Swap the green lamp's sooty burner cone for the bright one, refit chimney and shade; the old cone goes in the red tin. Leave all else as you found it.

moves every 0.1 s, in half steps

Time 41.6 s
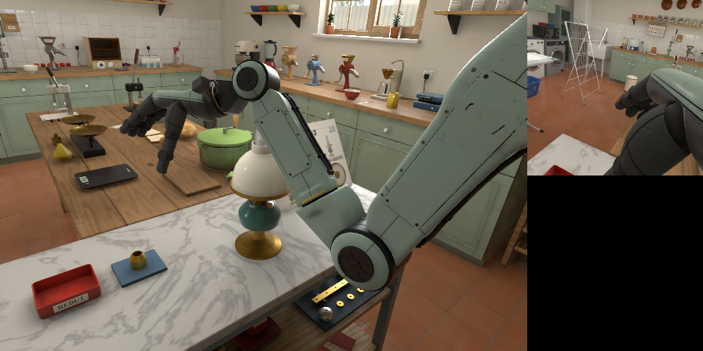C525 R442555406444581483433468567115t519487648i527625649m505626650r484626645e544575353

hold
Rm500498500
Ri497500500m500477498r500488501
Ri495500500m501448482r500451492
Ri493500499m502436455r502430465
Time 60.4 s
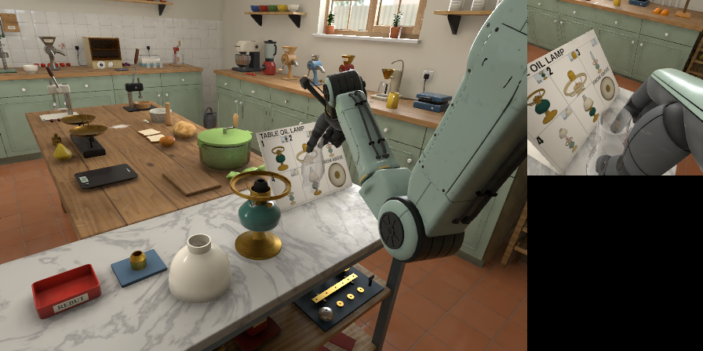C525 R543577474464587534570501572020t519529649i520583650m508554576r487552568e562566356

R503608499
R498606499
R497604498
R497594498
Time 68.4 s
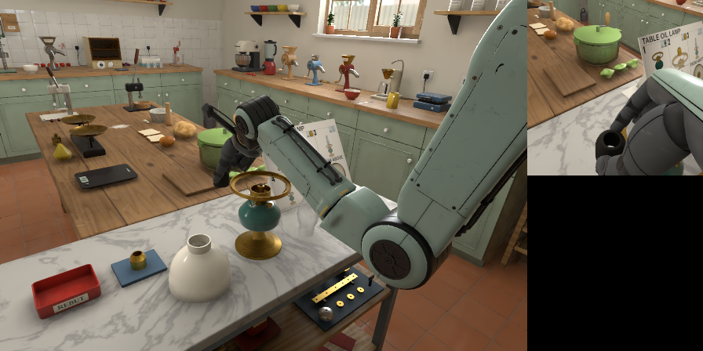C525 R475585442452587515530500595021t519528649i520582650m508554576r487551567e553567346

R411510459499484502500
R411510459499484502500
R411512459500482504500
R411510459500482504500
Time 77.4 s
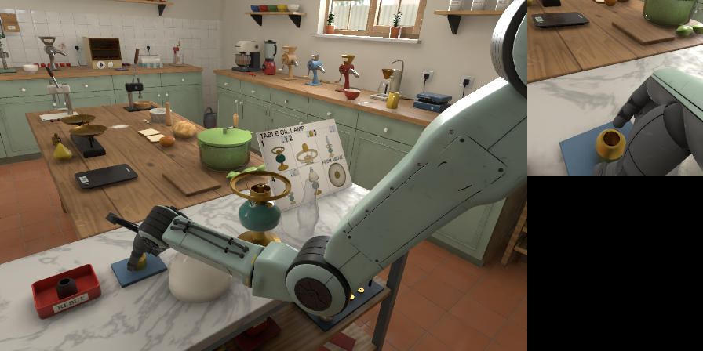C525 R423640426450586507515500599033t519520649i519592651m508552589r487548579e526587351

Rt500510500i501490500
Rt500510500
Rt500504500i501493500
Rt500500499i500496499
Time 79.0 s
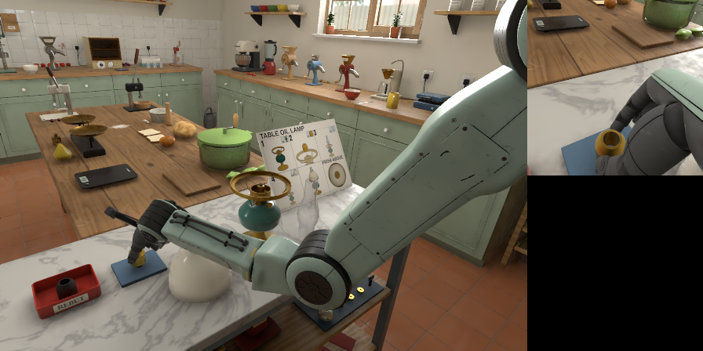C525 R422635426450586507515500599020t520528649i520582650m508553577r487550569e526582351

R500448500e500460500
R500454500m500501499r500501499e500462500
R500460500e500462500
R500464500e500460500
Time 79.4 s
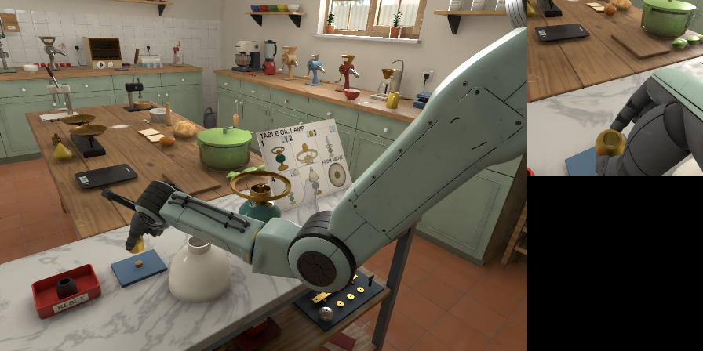C525 R423625426450586507515500599021t520528649i520582650m508554576r487551567e526574351

R500462500e500460500
R500460500e500460500
R500460500e500460500
R500460500e500460500
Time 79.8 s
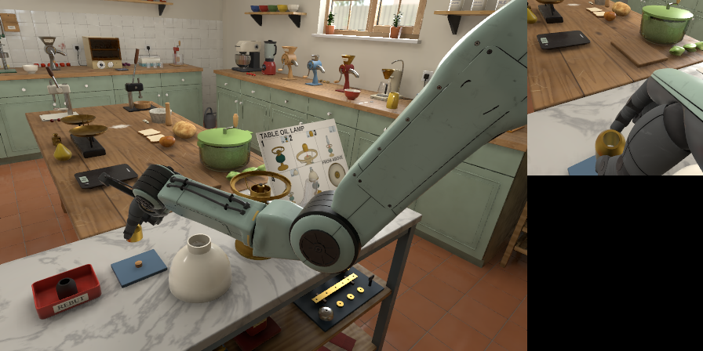C525 R423616426450586507515500599021t520528649i520582650m508554576r487551567e526565351

R500466500e500460500
R500480500e499466502
hold
hold
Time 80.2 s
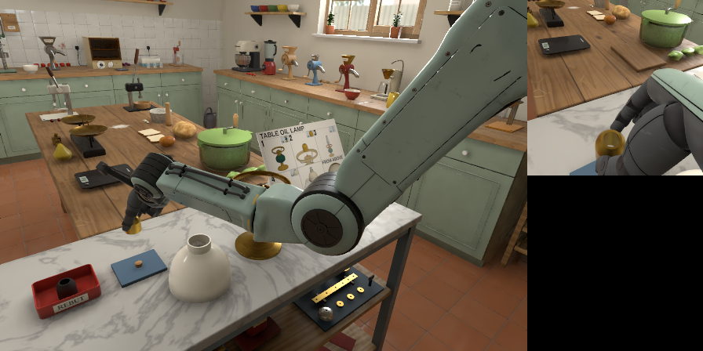C525 R422611426450586507515500599021t520528649i520582650m508554576r487551567e526558351

hold
hold
hold
R506488501
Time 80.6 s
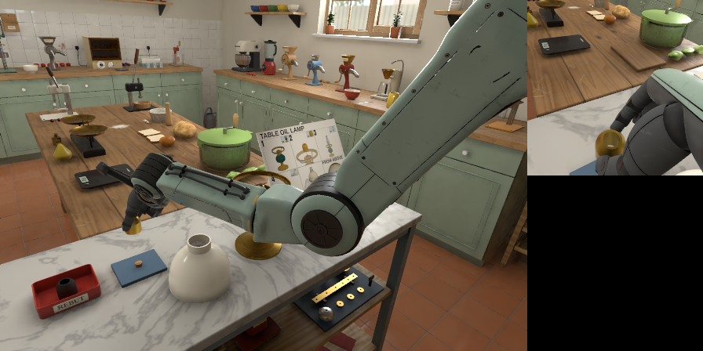C525 R423611426450586507515500599021t520528649i520582650m508554576r487551567e526558351

R514476504
R537470512500504500500
R561468522500508500500
R578464530499510502500
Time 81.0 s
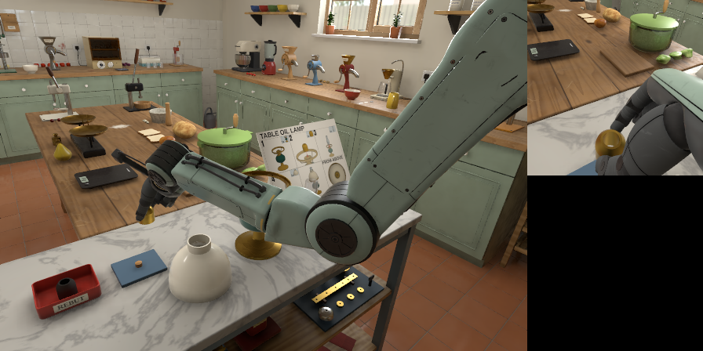C525 R433604430450586509519500598021t520528649i520582650m508554576r487551567e532561350

R584460531500510500500
R588462531500510500500
R588462531500510500500
R588462531500510500500
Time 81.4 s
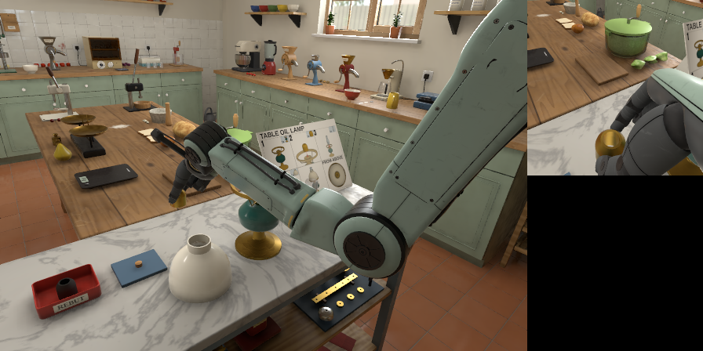C525 R452595437451586513526500597021t520528649i520582650m508554576r487551567e542565348

R587462533500512500500
R587462533499512497500
R589460534501510498500
R590460532500510500500
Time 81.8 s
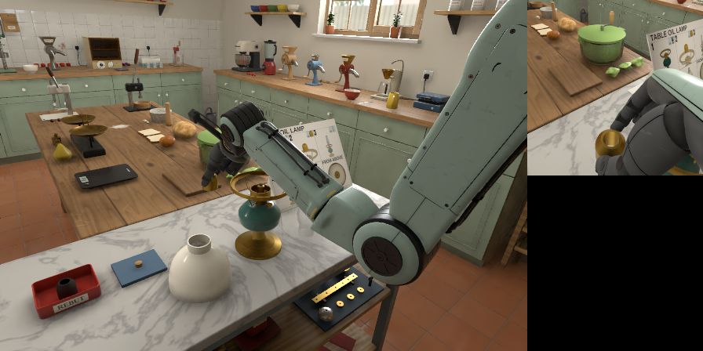C525 R472587444452586517534500594021t520528649i520582650m508554576r487551567e550567347

R588462531500512500500
R588462531501512498500
R587464533501512498500
R581474532500512500500
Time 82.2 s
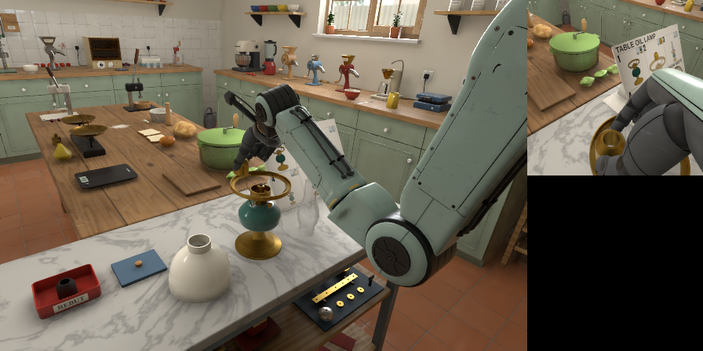C525 R492578452454586521542500591021t520528649i520582650m508554576r487551567e555568347

R574494528498512499500
R558524520
R537546512
R518546506
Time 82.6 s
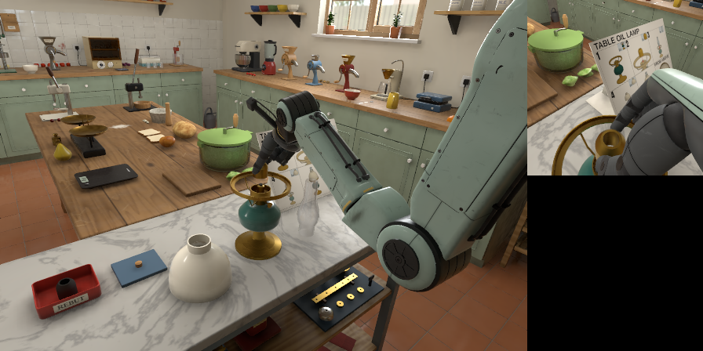C525 R503585455455586522545501589021t520528649i520582650m508554576r487551567e559569345

R505532503
R502518501
hold
hold
hold
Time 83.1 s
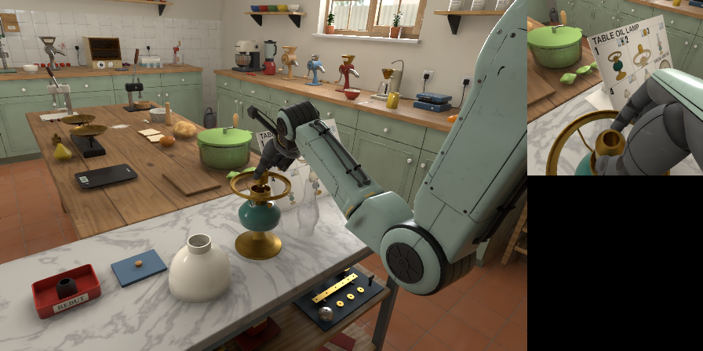C525 R504588456455586523546501589021t520528649i520582650m508554576r487551567e560569344

R500510500
R499520502
R499522502
R500522500
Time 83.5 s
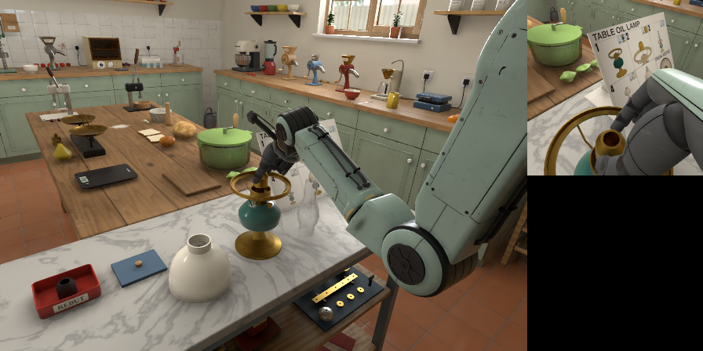C525 R503591456455586522546501589021t520528649i520582650m508554576r487551567e561569343

R501524498
R501522498
R500520500
R500518500
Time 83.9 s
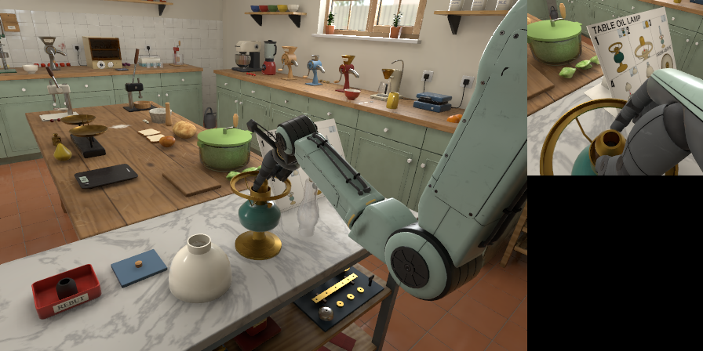C525 R503596456455586523546501589021t520528649i520582650m508554576r487551567e561569342

R500510500
R500502500
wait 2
Rt500505499i501495499
R500498500t499500500i500500501
